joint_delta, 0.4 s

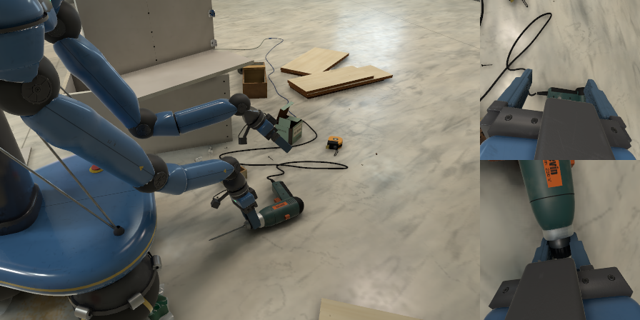R joints -35 28 42 -21 -64 28, 544 21 35, 29 -19 -94, 22 -94 25, 34. L joints 0 20 79 5 -58 5, 707 202 214, 66 -7 -75, 5 -99 14, 94. Torso joints 29. Camera 292 -892 921, 19 81 -56, 97 -25 -4

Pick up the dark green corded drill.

R454530446492479635490 L500500499500501500500
